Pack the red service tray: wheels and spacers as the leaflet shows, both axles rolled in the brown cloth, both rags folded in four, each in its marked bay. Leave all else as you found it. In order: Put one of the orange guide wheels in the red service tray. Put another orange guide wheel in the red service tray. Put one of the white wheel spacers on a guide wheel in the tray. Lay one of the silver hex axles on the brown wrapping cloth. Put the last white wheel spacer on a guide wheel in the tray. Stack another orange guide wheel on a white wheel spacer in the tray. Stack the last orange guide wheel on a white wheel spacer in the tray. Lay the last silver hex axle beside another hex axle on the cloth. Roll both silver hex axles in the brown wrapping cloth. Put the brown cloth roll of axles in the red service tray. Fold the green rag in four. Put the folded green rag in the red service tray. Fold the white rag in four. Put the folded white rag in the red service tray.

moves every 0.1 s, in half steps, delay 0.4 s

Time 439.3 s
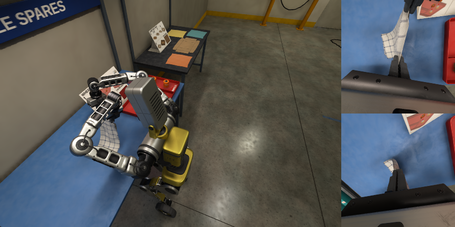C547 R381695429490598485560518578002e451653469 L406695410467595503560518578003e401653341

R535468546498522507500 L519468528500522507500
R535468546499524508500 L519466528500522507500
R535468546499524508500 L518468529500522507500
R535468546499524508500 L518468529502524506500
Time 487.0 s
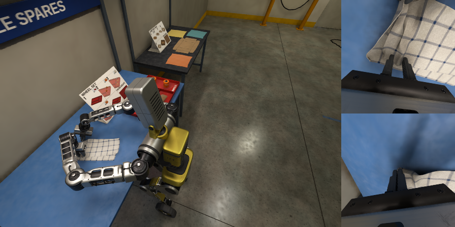C547 R338748409461591483591541511002e427694442 L347751380500600501599500512021e387695319

hold
L498500501500500500497
hold
L500500500500500500497
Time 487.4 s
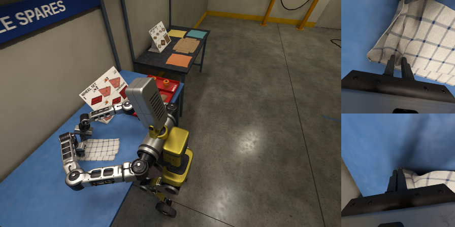C547 R338748409461591483591541511002e427694442 L347751380500600501599500512015e387695319

hold
L500500500500500500497
hold
hold
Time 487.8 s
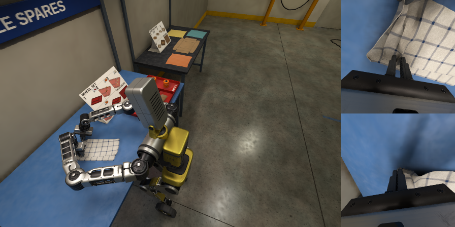C547 R338748409461591483591541511002e427694442 L346751380500600501599500512008e387695320

hold
hold
L500502500500500500496
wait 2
L499500498500500500508
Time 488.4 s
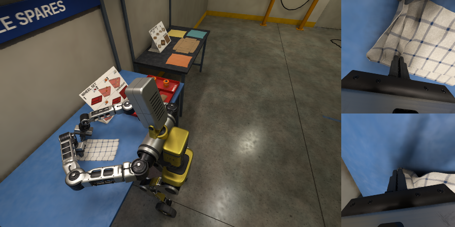C547 R338748409461591483591541511002e427694442 L346751380500600501599500512003e387695320

hold
hold
hold
hold
hold
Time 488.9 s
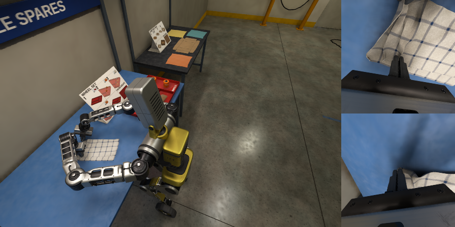C547 R338748409461591483591541511002e427694442 L346751380500600501599500512003e387695320

L499498498
L496494498
L492490496
L489488496
L486492495
L486496495498500501500
L488498494
